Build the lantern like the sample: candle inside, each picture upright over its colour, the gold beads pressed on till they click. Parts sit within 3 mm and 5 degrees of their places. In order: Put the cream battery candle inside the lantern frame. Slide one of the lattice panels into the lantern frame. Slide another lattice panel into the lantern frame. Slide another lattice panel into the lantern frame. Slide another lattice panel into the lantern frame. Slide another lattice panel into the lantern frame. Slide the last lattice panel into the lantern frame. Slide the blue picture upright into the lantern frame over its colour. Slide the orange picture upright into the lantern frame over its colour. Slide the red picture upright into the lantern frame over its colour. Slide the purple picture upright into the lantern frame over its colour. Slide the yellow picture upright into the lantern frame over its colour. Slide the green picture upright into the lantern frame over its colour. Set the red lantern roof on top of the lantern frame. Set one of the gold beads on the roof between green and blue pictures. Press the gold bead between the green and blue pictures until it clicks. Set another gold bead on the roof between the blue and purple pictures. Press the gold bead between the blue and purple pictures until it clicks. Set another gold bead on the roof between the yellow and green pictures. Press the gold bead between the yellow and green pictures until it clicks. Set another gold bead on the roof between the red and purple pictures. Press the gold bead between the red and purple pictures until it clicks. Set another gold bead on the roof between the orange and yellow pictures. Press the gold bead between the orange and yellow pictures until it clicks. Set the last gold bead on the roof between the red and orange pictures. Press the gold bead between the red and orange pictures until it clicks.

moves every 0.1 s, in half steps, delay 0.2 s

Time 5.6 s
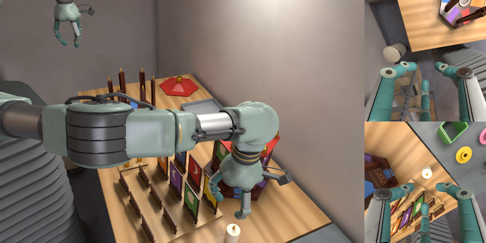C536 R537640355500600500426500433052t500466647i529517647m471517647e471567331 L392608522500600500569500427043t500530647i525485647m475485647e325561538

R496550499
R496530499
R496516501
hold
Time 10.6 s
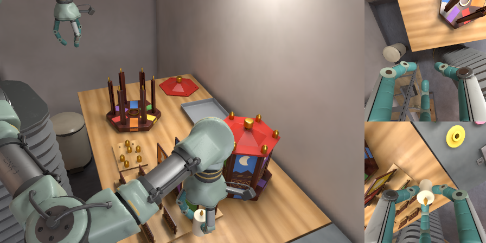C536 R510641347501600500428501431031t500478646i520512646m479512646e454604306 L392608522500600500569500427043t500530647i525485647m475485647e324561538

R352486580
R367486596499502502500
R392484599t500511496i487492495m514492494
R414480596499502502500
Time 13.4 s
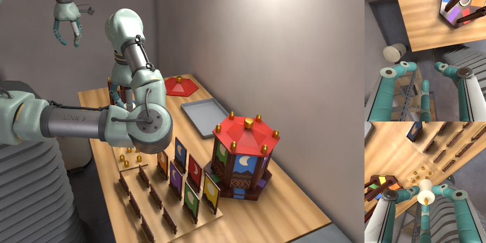C536 R462616432500600500423500436031t500479646i521513646m479513646e484590378 L392608522500600500569500427043t500530647i525485647m475485647e324561538

R472450660i491495496m509495496
R470460664503504499500t500506498i492496497m508495497e449438641
R472474664i493496497m508496497e440440636
R474486661503504499500i492496497e432440624
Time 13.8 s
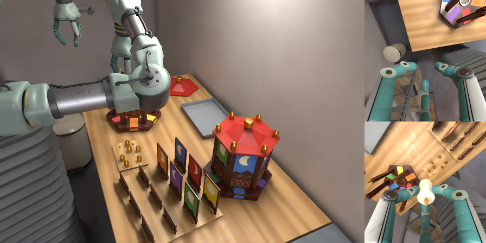C536 R458608458500600499422499437031t500479646i521513646m479513646e478580403 L392608522500600500569500427043t500530647i525485647m475485647e324561538

R475496651t500506498i493496497e426448616
R482512621t500505498i494497497m507497497e435462591
R486526584i494497498m506497498
R494534547t500504498i495497498m505497498
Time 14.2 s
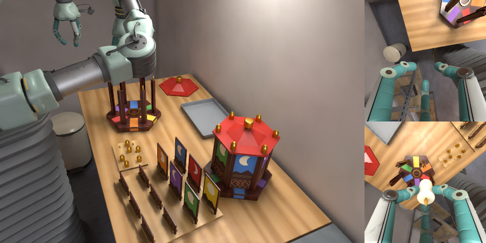C536 R453606487500600499421499438031t500478646i521513646m479513646e467570422 L392608523500600500569500427043t500530647i525485647m475485647e324561538

R498534518t500505498i493497498m507496497
R501524503i493496497m508496497
Rt500507497i491495496m509495496
Ri490495496m510494496
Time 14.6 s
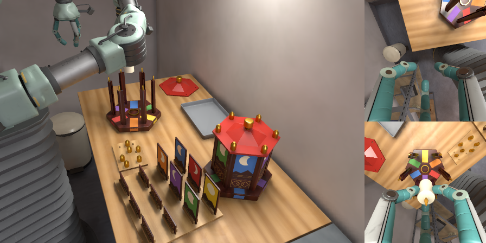C536 R452611493500600499421500438032t500478646i521513646m479513646e464572427 L392608523500600500569500427043t500530647i525485647m475485647e324561538

hold
Rt500508497i489494496m512494495
Rt500509496i488494495m513493494
hold
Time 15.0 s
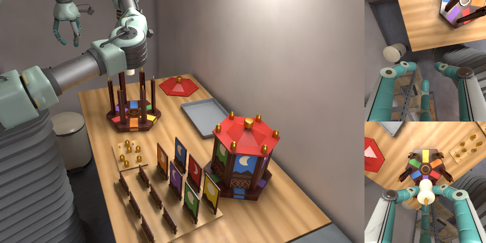C536 R452612493500600500421500438031t500479646i521513646m479513646e464573426 L392608523500600500569500427043t500530647i525485647m475485647e324561538

Rm512493495
R502498494
R503500492i487493494m513493494
Rt500509496
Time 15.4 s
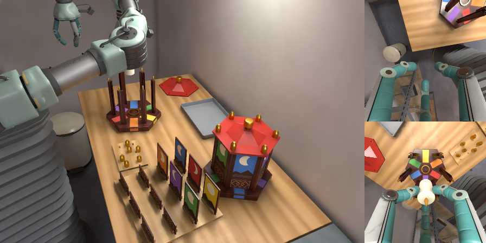C536 R453612493500600500421500438031t500479646i520513646m479513646e464573426 L392608523500600500569500427043t500530647i525485647m475485647e324561538

hold
Rm514492494
Rt500510496
Ri487492494
hold
R501504496i487493494
R501516496
R504540495
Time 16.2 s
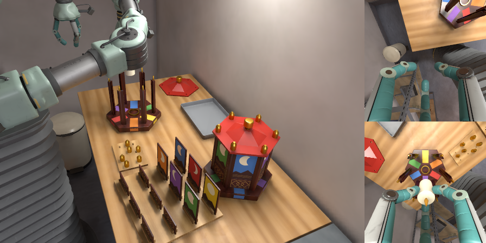C536 R453613493500600500421500438031t500479646i520513646m479513646e465573426 L392608523500600500569500427043t500530647i525485647m475485647e324561538

R504566495
R504590495
R501606496
R499612496
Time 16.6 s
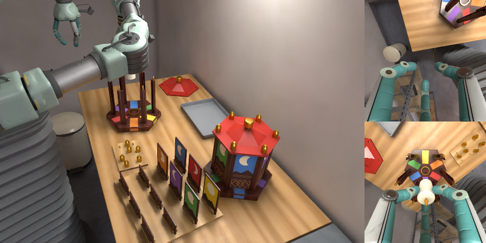C536 R454620493500600500421500438031t500479646i520513646m479513646e467580425 L392608523500600500569500427043t500530647i525485647m475485647e324561538

R499614497
R499610496e498588499
R499604496
R499586496
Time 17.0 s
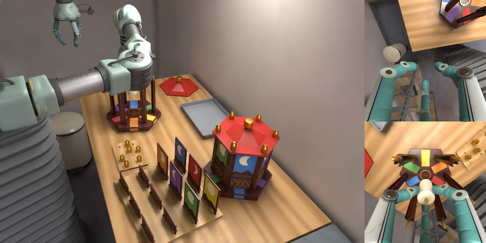C536 R454639493500600500421500438031t500479646i520513646m479513646e468593424 L392608523500600500569500427043t500530647i525485647m475485647e324561538

R499564497
R499540497
R499522497502500501500t500509497m514493494
R499510497
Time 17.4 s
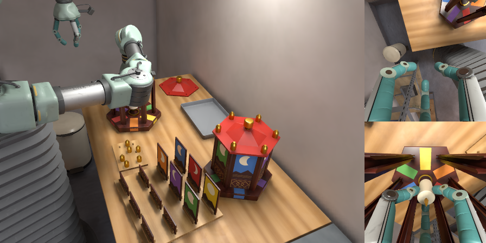C536 R454653493500600500421500438031t500479646i520513646m479513646e467602424 L392608523500600500569500427043t500530647i525485647m475485647e324561538

hold
Rt500508496i489494495m512494495
Rt500507497i491495496m510495496
Rt500506497i492496497m509496496
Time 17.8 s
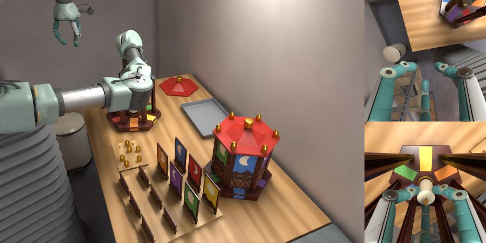C536 R454655493500600500421500438031t500479646i520513646m479513646e467604423 L392608522500600500569500427043t500530647i525485647m475485647e324561538

Ri491496496
Rt500508497i489495496m512494495
R501502496t500509496i487494494m513493494
R501506498t500511495i485492493m516491492
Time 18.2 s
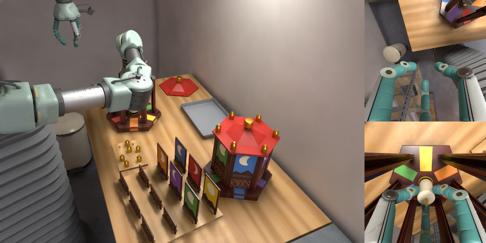C536 R454655493500600500421500438031t500479646i521513646m479513646e467604423 L392608523500600500569500427043t500530647i525485647m475485647e324561538

R501510498m516491493
R499512497
R499512497t500511495i484491493m517491492
R499510496t500509496i488493494m513493494
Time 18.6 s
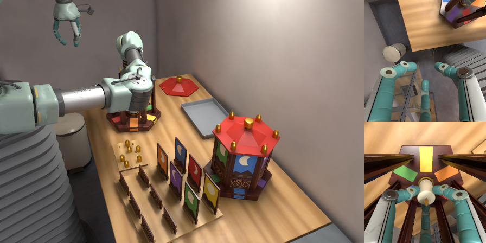C536 R454657493500600500421500438030t500479645i520513646m479513646e467605423 L392608523500600500569500427043t500530647i525485647m475485647e324561538

Rt500503499i496498498m505497498
Rt500499500i501501500m499500500
Rt500498500i502501500m498501500
R499498497t500497500i503502500m497502500
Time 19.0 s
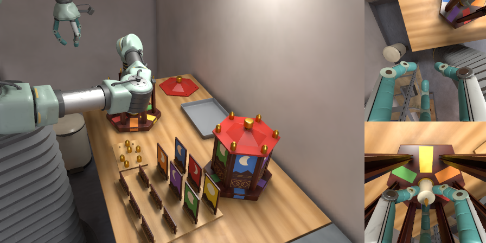C536 R454658493500600500421500438033t500478646i522514646m478514646e467606423 L392608522500600500569500427043t500530647i525485647m475485647e324561538

Rt500496500i503502500m497502500
Rt500492500i505502500m495503500
Rm497501500
Rm498501500
Rt500498501
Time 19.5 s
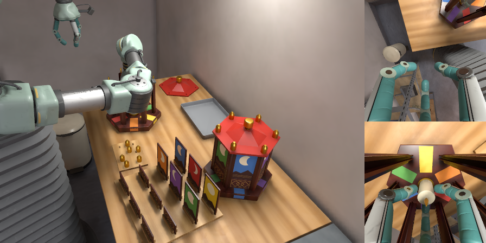C536 R454659493500600500421500438046t500470646i527516646m473516646e467606423 L392608523500600500569500427043t500530647i525485647m475485647e324561538

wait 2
R501484498m499500500
R501468498
R501438498
R499408496
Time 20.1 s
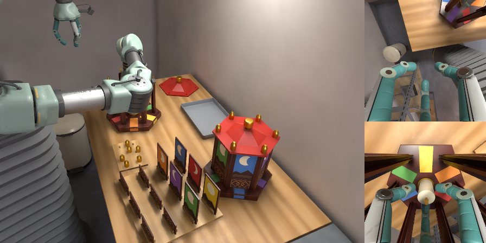C536 R454656493500600500421500438048t500468647i527516646m473516646e467605423 L392608523500600500569500427043t500530647i525485647m475485647e324561538

R499376496498502499500
R499356496i500500501
R499362497
R499382491500500500500t500505500i498498500m503498500
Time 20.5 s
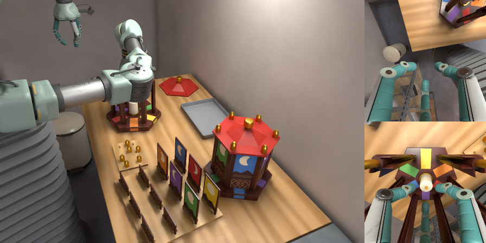C536 R454637493500600500421500439048t500468647i528517646m472516646e468592424 L392608522500600500569500427043t500530647i525485647m475485647e324561538

R504416472t500512500i490494500m510494500
R510442444t500512500i489493500
R520464403i490494500m510494500
R528476370t500506500i495497500m504497500
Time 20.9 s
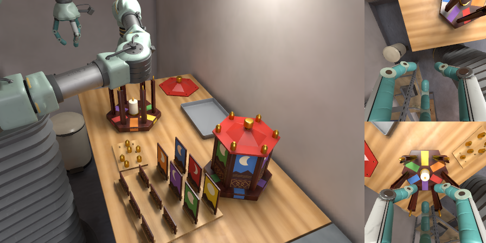C536 R455623488500600500421500439028t500479647i520511647m480512647e469581422 L391608523500600500569500427043t500530647i525485647m475485647e324561538

R533486344t500503500i496498500m504497500
R534494331t500504498i495497498m504498498e558516351
R534500325t500511495i486492493m513492493e548518343
R534506325t500500501i499499500m501500500e537522339
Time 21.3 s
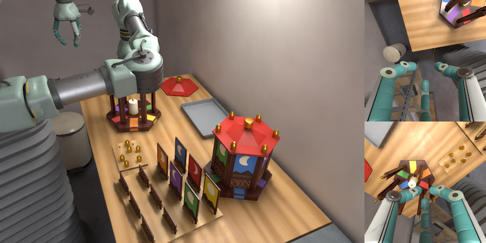C536 R460621467501600501421501439019t500483647i515509647m485509646e479581402 L392608522500600500569500427043t500530647i525485647m475485647e324561538

R534510325t500497502
R534512325
R534512325
R534512325
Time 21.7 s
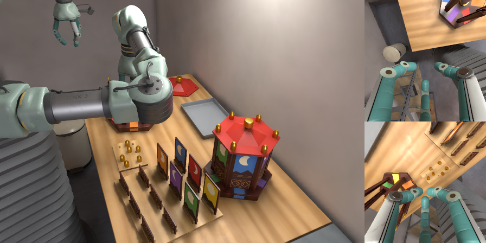C536 R466623436500600501421501439016t500484647i513507646m486508646e484584374 L392607522500600500569500427043t500530647i525485647m475485647e324561538

R534512325i501501500
R534512329
R531510343
R525508362
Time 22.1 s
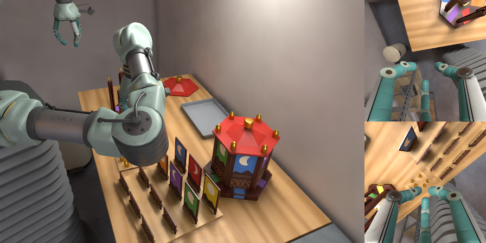C536 R472625407500600500421500439017t500483647i514508647m486508646e479585343 L392607522500600500569500427043t500530647i525485647m475485647e324561538

R519504396
R511502429
R505500462
hold
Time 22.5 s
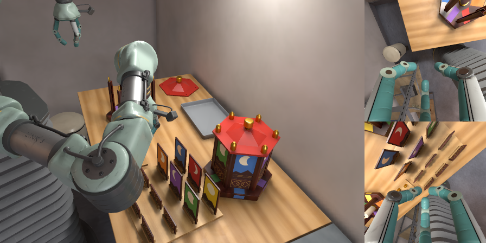C536 R476626391500600500421500439017t500483647i514508647m486508646e470586324 L392607522500600500569500427043t500530647i525485647m475485647e324561538

hold
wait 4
R497496503
R494496504
hold
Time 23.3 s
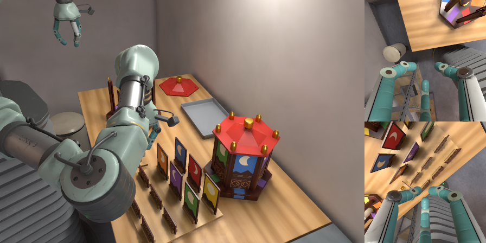C536 R476627389500600500421500439017t500483647i514508647m486508646e469586322 L392607522500600500569500427043t500530647i525485647m475485647e324561538

hold
hold
hold
R498498499 B503504497
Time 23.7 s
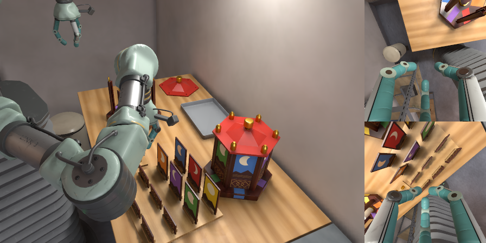C536 R476626390500600500421500439017t500483647i514508647m486508646e469586322 L392607522500600500569500427043t500530647i525485647m475485647e324561538

B510513491
B520526483
B528536476
B534544471
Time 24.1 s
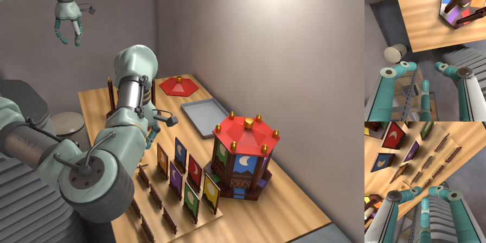C536 R475627391500600501419500441017t500483647i514508647m486508646e467586326 L394607525500600501567501426043t500530647i525485647m475485647e327561545

B537548468
B538548468
B535544470
B529537475
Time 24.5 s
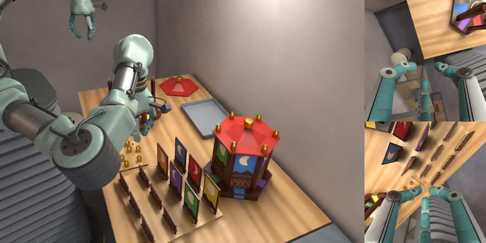C536 R471626409500600499414500449017t500483647i514508647m486508646e457586340 L404608551500600500559500419043t500530647i525485647m475485647e337561570

B521528481
B513516489
hold
hold
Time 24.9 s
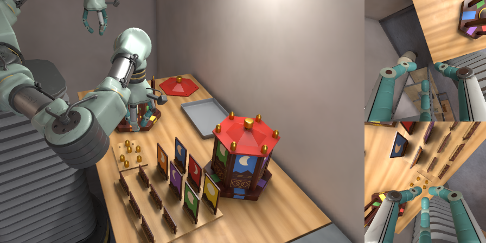C536 R470626416500600499412500453017t500483647i514508647m486508646e451586349 L410608561500600500555500417043t500530647i525485647m475485647e346561586

hold
hold
hold
hold
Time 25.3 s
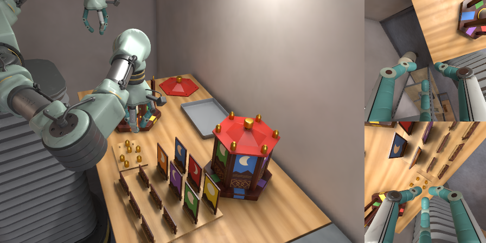C536 R470627413500600500412500453017t500483647i514508647m486508646e452586349 L410607558500600500555500417043t500530647i525485647m475485647e346561586

hold
hold
hold
hold
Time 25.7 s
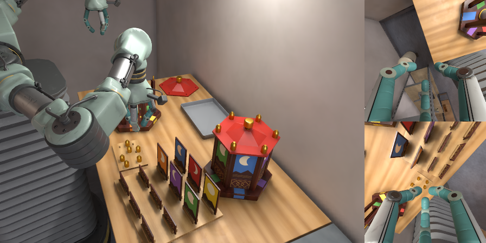C536 R470627415500600500412500453017t500483647i514508647m486508646e452586349 L410608559500600500555500417043t500530647i525485647m475485647e346561586

hold
hold
hold
R498500499500494500500
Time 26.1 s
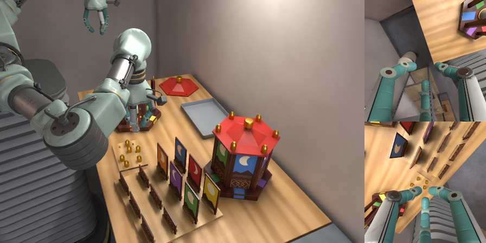C536 R470627414500600500412500453017t500483647i514508647m486508646e452586349 L410607559500600500555500417043t500530647i525485647m475485647e346561586

R498504495500488500500
R500514487500474500500
R504522484500462500500
R506532479500446500500
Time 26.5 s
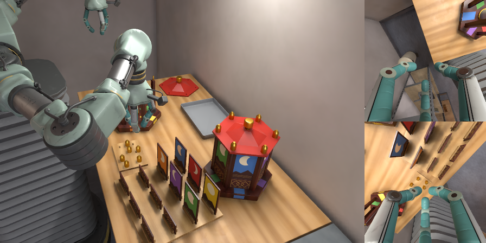C536 R470628414500600500416500446017t500483647i514508647m486508646e451586348 L410607559500600500555500417043t500530647i525485647m475485647e346561586

R509538476500436500500
R508544471500428500500
R509544469500426500500
R509546469500424500500
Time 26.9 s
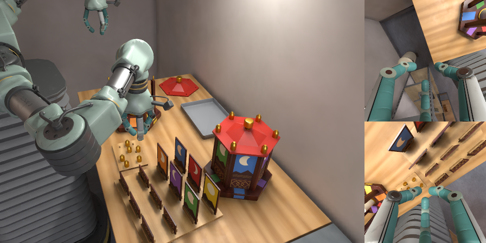C536 R472635409500600500440500420017t500483647i514508647m486508646e448588345 L410607559500600500555500417043t500530647i525485647m475485647e346561586

R508544471500424500500
R508542473501428498500
R507542475501434498500
R506544479501448498500
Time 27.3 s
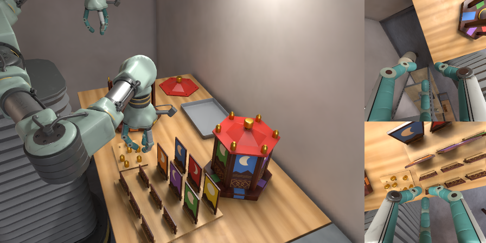C536 R474642405500600500473500404017t500483647i514508647m486508646e444589342 L410607559500600500555500417043t500530647i525485647m475485647e346561586

R504548484500462500500
R501546492500478500500
R499538497
R498526499
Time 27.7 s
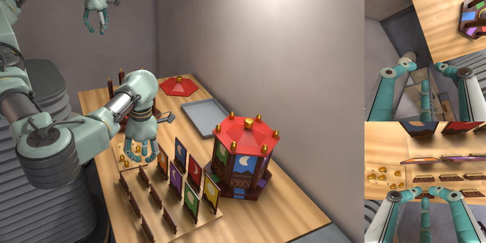C536 R475650402500600500499500400017t500483647i514508647m486508646e442589340 L410607559500600500555500417043t500530647i525485647m475485647e346561586

R498514499
hold
hold
R497498501
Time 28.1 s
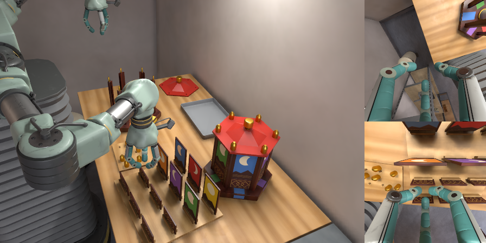C536 R475653402500600500500500400017t500483647i514508647m486508646e442590340 L410607559500600500555500417043t500530647i525485647m475485647e346561586

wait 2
R497504503
R495514507
R494530511
R491544512
R493550508
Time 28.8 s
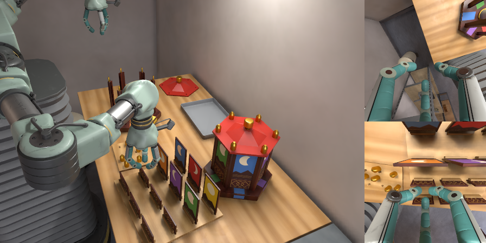C536 R475656403500600500500500400017t500483647i514508647m486508646e443590340 L410607559500600500555500417043t500530647i525485647m475485647e346561586

R496548505t500505499i497498500m503498500
R497540503t500506499i496497500
R497530501t500506500m504498500
R497518501t500504500i496497500m504498500
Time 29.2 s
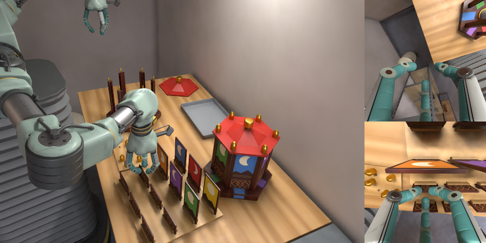C536 R474664404500600500500500400013t500487646i513507647m487507646e444592342 L410607559500600500555500417043t500530647i525485647m475485647e346561586

Rt500504500i495498500m504498500
Rt500505500i495498500m499500500
Rt500505500i495498500m499500500
Rt500502499i498499499m502498499
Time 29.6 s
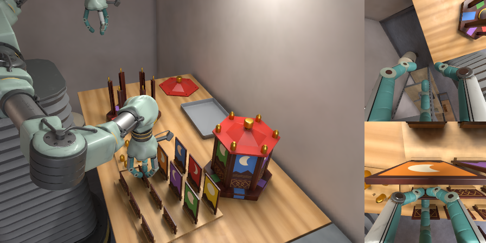C536 R474666404500600500500500400005t500491647i508505647m489507647e444592342 L410607559500600500555500417043t500530647i525485647m475485647e346561586

R496498499t500508495i489494493m513492494
R496490499t500515490i480489485m522487486
R496476499
R496450505t500514492i482491487
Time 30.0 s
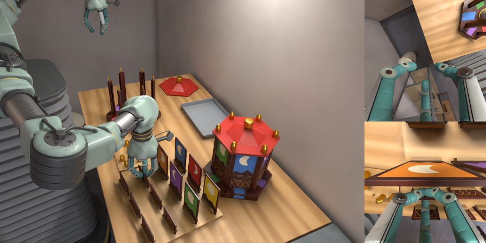C536 R474667404500600500500500400001t500493646i506503646m490506647e444592342 L410608559500600500555500417043t500530647i525485647m475485647e346561586

R495422515500496500500m519489487
R489400541500488500500
R480388578500476500500
R472388611498466499500t500514491i482490486m520488486e581486583 Le504502499
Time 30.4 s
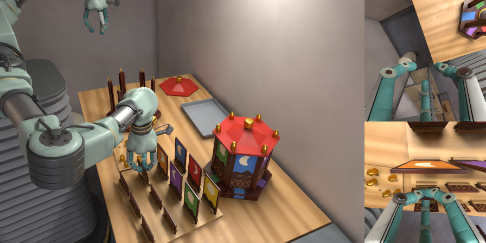C536 R474657406500600500501500400000t500493646i506503646m491506647e445591342 L410607559500600500555500417043t500530647i525485647m475485647e346561586

R469394633498458499500t500516490i479489484m522486484
R467400643497454501500t500518488i477488482m525485481
R464404646497454501500t500513492i483491488m519489487
R463408648497454501500
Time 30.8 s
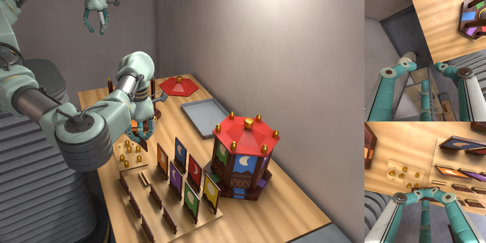C536 R470639426500600500522500403000t500493646i506502645m491506646e458588357 L410608559500600500555500417043t500530647i525485647m475485647e346561586

R462408650498454499500
R462410650498452499500
R462414652500452500500
R460428656499452502500
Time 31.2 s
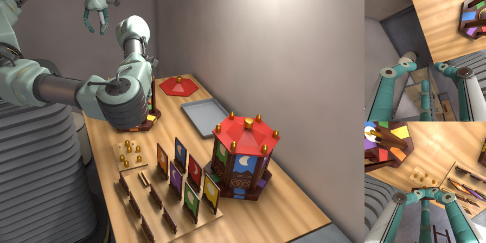C536 R464623453501600498550498414000t500493646i506502646m491506646e471580383 L410608559500600500555500417043t500530647i525485647m475485647e346561586

R460446662499450502500
R461466667499448502500
R459478670500446500500
R461486667500448500500t500514491i482490486m520488486
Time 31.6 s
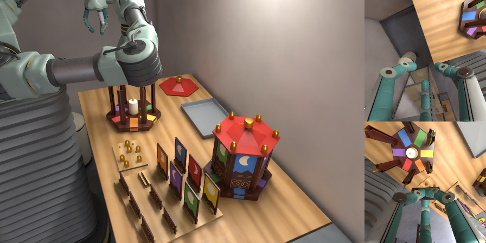C536 R458615480500600497573498431000t500493646i506502646m491506646e474570411 L410608559500600500555500417043t500530647i525485647m475485647e346561586

R461490660500448500500t500516490i479489484m522487484e462476663
R467498639500456500500t500518489i477488482m525485482e460488639
R473512605500466500500t500519488i476487481m526485480e467506609
R482524566500478500500
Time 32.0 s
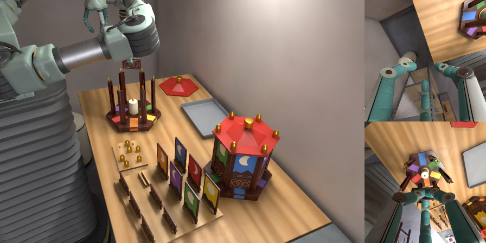C536 R452614506500600496589498454000t500493646i506502645m491506646e469566438 L410608560500600500555500417043t500530647i525485647m475485647e346561586

R490532533t500517490i479489484m523487484
R497528509t500513492i483491488m518489487
R500520500
hold
